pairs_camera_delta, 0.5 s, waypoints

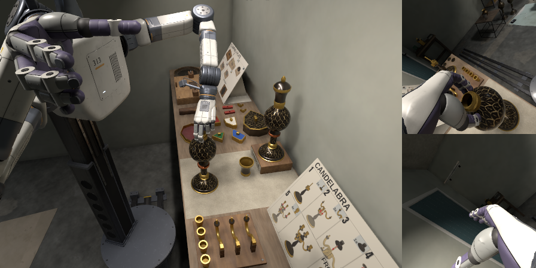R -101 -92 258, 96 12 -27, -29 60 -74, 96, tips 15 -12 123, 21 106 124, 4 106 125, -13 107 122, -28 104 102. L 4 2 975, 5 79 62, 22 -61 76, 49, tips 16 -15 125, 24 -79 126, 7 -78 126, -10 -40 66, -21 -39 59. Base. Camera 884, -5 -79 -62

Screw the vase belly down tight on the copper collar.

R: position x=+1 y=+0 z=+0 rotation rx=+0.1 ry=+0.0 rz=+0.0 | L: position x=-1 y=+0 z=+0 rotation rx=-1.4 ry=-25.3 rz=-19.7 grip=-1 thumb thumb_x=+0 thumb_y=+0 thumb_z=+0 index index_x=+0 index_y=-1 index_z=+0 middle middle_x=+0 middle_y=+0 middle_z=+0 ring ring_x=+0 ring_y=+0 ring_z=+0 little little_x=+0 little_y=+0 little_z=+0 | base forward=+0 left=+0 turn_left=+0.0
